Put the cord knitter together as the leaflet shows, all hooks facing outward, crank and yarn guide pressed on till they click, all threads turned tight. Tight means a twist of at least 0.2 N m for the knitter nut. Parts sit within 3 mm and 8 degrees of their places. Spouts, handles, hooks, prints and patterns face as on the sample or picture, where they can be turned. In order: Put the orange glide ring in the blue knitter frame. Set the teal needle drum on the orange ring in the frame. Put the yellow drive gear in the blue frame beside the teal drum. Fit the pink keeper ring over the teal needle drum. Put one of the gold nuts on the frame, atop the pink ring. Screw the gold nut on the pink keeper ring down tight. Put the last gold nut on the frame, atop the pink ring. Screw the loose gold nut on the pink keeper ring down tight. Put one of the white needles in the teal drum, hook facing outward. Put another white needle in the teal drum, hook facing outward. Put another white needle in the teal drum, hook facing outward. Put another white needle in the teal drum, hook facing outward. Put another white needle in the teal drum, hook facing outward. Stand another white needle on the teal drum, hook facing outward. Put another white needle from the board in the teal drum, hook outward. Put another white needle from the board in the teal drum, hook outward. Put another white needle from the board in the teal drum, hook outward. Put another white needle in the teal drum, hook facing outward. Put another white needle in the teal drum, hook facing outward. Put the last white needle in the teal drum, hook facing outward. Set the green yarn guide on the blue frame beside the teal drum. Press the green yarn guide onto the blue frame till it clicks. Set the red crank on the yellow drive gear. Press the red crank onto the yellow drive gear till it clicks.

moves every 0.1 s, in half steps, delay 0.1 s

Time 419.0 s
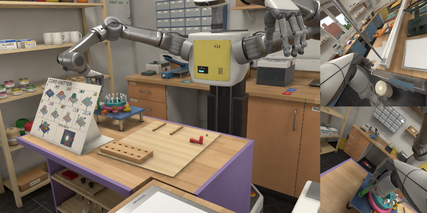C517 R414583604506599509553489584000t517543634i525560635m507557635r489546560e436503644 L582518442500600500485500599104t509510633i525388635m507387635r489387631e650505508

Rt500499500i500501500m500501500
hold
Rt500499500i500501500m500501500
Rm500501500
Rt500497500i500503500m500503500
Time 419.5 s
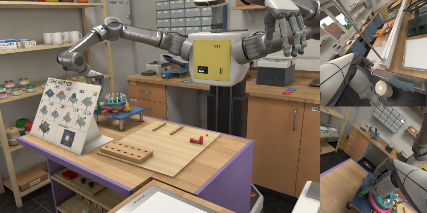C517 R414583604506599509553489584003t517541634i526562635m507559635r489546560e436503644 L582518442500600500485500599104t509510633i525388635m507387635r489387631e650505508

Rt499492500i500507501m500509500r500499504
Rt498489500i500510500m500512500r500497507
Ri500508500m500510500r500497507
Ri500504500r500499506
Rr500500504
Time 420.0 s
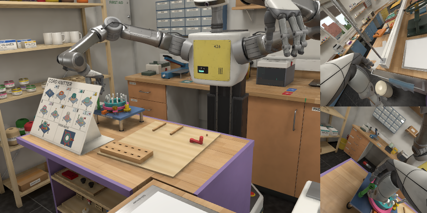C517 R414583604506599509553489584026t515530634i526572635m507572635r489543567e436503644 L582518442500600500485500599104t509510633i525388635m506387635r489387631e650505508

Rt500499500r500500503
Rm499500500
R500496503
R500488503
R503478503
R503468503
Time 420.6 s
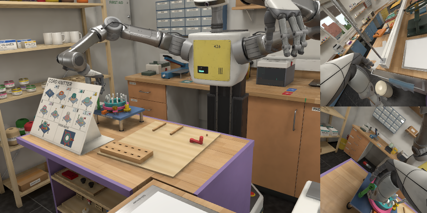C517 R414582604506599509553489584027t515529634i526572635m506573635r489543571e436502644 L582519442500600500485500599104t509510633i525388635m507387635r489387631e650505508

R503466506
R511480515494500503500
R515492525488500508500
R515496528486500509500
R514498524490500507500
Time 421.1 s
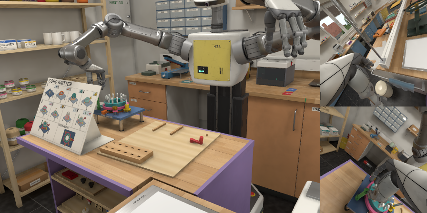C517 R415577606503600504553495584027t515529634i526572635m506573635r489543571e437498651 L582519442500600500485500599104t509510633i525388635m507387635r489387631e650505508

R509498514
hold
hold
hold
R501504501
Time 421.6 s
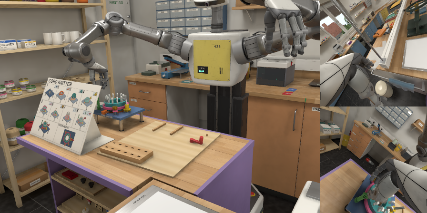C517 R417577609500600500554500584027t515529634i526572635m506573635r489543571e437496657 L582519442500600500485500599104t509510633i525388635m507387635r489387631e650505508

R500508503e501502484
R500512503
R501514501
R501516501
R500524503e494520492
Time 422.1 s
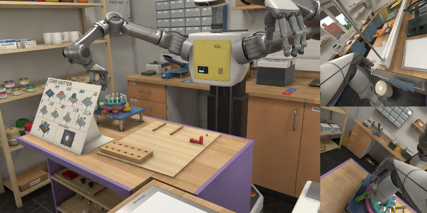C517 R417579609500600500554500584026t515530634i526572635m506573635r489543571e437496656 L582518442500600500485500599104t509510633i525388635m507387635r489387631e650505508

R499528504e490530493
R499534504t499497502
R499538504t499496502
R497542506
Rt499494503
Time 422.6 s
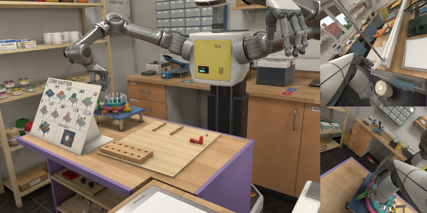C517 R417579608498600497554503584024t516532633i526572635m506573635r489543571e436498657 L583518442500600500485500599104t509510633i525388635m507387635r489387631e649505508

Rt499493503
Rt498492503
Rt498491503
R499536507t498490504
R499512507t498489504
R499490507t498488503
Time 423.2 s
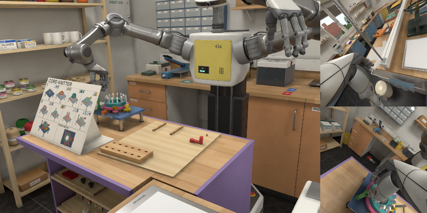C517 R417579608498600497554504584024t516532634i526572635m506573635r489543571e436498657 L583519442500600500485500599104t509510633i525388635m506387635r489387631e649505508

R499486501
R500488497506500497500t500499500
R495492487506500497500t501505499
R491496478507500495500t501507498
R489504479506500497500
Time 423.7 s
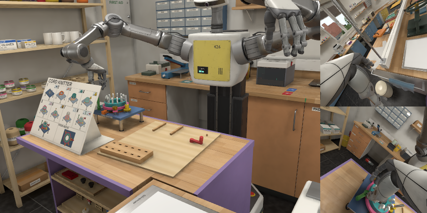C517 R415577606501600502554498584031t514525635i526572635m506573635r489543571e436498655 L582518442500600500485500599104t509510633i525388635m506387635r489387631e650505508

R492512488504500498500
R497520494
R500526500
R503524503
R503518503
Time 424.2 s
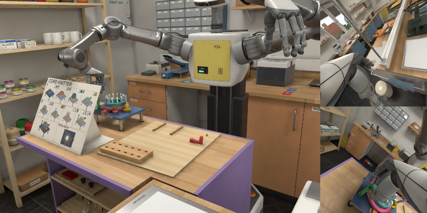C517 R414582604503600504554495584027t515529634i526572635m506573635r489543571e436502648 L582518442500600500485500599104t509510633i525388635m506387635r489387631e650505508

hold
R500502503
R500500503
hold
hold
hold
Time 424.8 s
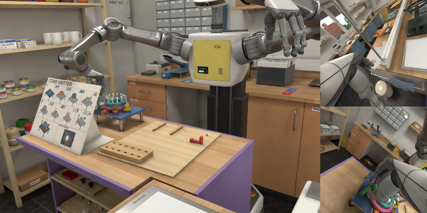C517 R414584604503600504554495584027t515529634i526572635m506573635r489543571e435503648 L582518442500600500485500599104t509510633i525388635m507387635r489387631e650505508

Rt500503500i500496500m500496500
Rt501504500i500495500m500495500
Rt501504500i500495500m500495500
Rt501504500i500495500m500495500
Rt501504500i500495500m500495500
Ri500495500m500495500
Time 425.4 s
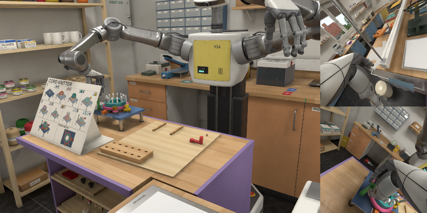C517 R414584604503600504554495584015t516534634i526566636m506566636r489543571e435503648 L582518442500600500485500599104t509510633i525388635m507387635r489387631e650505508

Rt501504500i500494500m500495500
Ri500498500m500495500
Rt501504500i499500499m500495499
Rt501504500i499500499m500499499
hold
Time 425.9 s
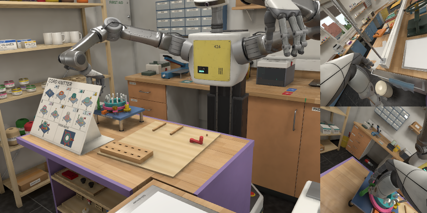C517 R414584604503600504554495584005t517540634i526563636m507560636r489543571e435503648 L582518442500600500485500599104t509510633i525388635m507387635r489387631e650505508

Rt501503501
Rt501503500
Rt501504500
Rt500505498i500497499m500497499
Rt501511496i499493498m500494497r500500497
Rt501516493i498491497m500491496
Rt501515494r500500497
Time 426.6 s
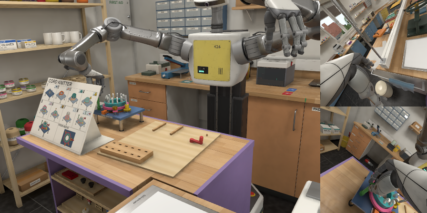C517 R414584604503600504554495584001t517544634i526563635m507560635r489543570e435503648 L582518442500600500485500599104t509510633i525388635m507387635r489387631e650505508

Rt501509497i499494498m499493497r500500497
Rt501511496i499493498r500500497
Rt500509497i499494498r500501497
R501498501t500510496r500501497
Rt500510497r500501497
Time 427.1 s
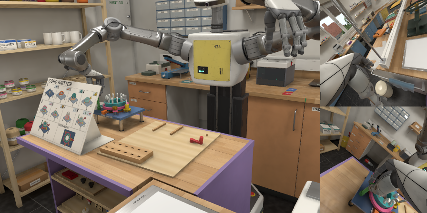C517 R414584604503600504554495584000t518544634i525562635m506560635r489544565e435503648 L582518442500600500485500599104t509510633i525388635m507387635r489387631e650505508

R501496501t500510496m500494497r500501497
R501494501t500510496
R501494501t500511496r500501498
Rt501513496i499493498m499493497r500502499
Rt501514495i499492497m499492496
Rt501515494
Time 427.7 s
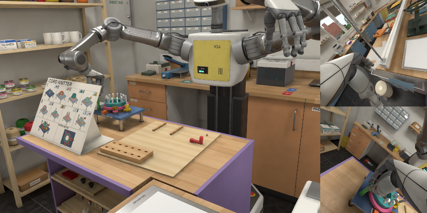C517 R414584604503600504554495584000t518545634i526562636m506559635r489547560e435503648 L582518442500600500485500599104t509510633i525388635m507387635r489387631e650505508

R501494501t501515494i498491497
Rt500507497i499496498m500496498
Rt500499500i500500501m500500501
Ri500501500m500501500
hold
Rt500499500i500501499m500501499
hold
Rt499495500i500505500m500505500
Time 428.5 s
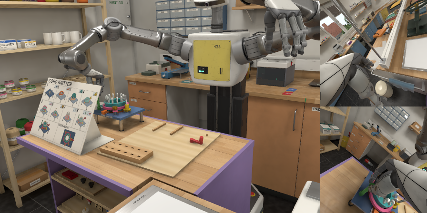C517 R414583604503600504554495584004t517542634i526564636m506562635r489547560e435503648 L582518442500600500485500599104t509510633i525388635m507387635r489387631e650505508

Rt498491500i500507500m500508500r500498505
Rt498488500i500510500m500510500r500499505
Ri500506500r500499506
Ri500502500r500499505
Ri500499500r500498505
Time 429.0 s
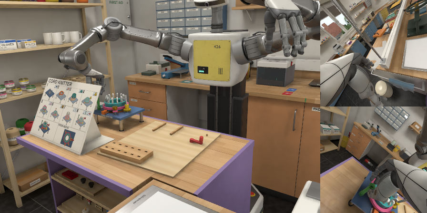C517 R414583604503600504554495584027t515530634i526574635m506572635r489545567e435503648 L582519442500600500485500599104t509510633i525388635m507387635r489387631e650505508

R501490501t500499500
R501474501r500499502
R506454500500498500500
R514438497500492500500
R529442483499480499500
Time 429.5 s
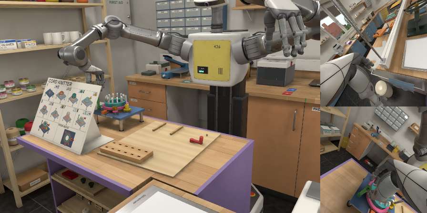C517 R414577603503600504553495585028t515529634i526573635m506573635r489543571e436501649 L582519442501600500485500599104t509510633i525388635m507387635r489387631e650505508

R551462468499464499500e517468472
R575484452499446499500e521468454
R596494434499430499500e526470440
R610496425497420497500e530474432
R614496423497414497500e537474425
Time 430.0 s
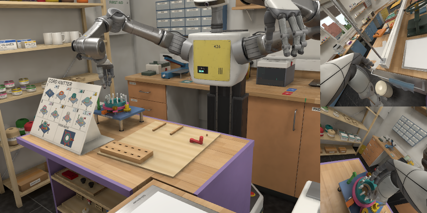C517 R432570590502600504508496600028t515529634i526573635m506573635r489543571e441491642 L582519442501600500485500599104t509510633i525388635m506387635r489387631e650505508

R616498425497414497500e541474423
R616498425497414497500e546476420
R614498423497414497500e552478420
R614498423497416497500
R614504423497416497500
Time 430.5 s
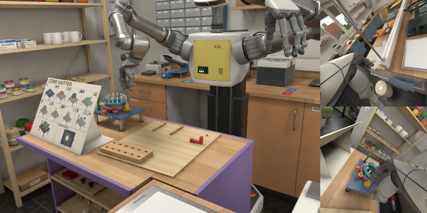C517 R464570569501600503432498574028t515529634i526573635m506573635r489543571e453484622 L582519442500600500485500599104t509510633i525388635m506387635r489387631e650505508

R614512423497414497500
R613532425497414497500e558504426
R612556426497416497500e558518423
R612574423496414496500e556536421
R613586422496414496500
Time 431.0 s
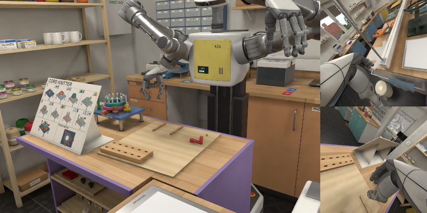C517 R495579547500600503400500502028t515529634i526573635m506573635r489543571e469483602 L582519442500600500485500599104t509510633i525388635m506387635r489387631e650505508

R612592423494414497500
R610592425494416497500
R605588431496422499500
R588582440496432499500
R563566455496448499500
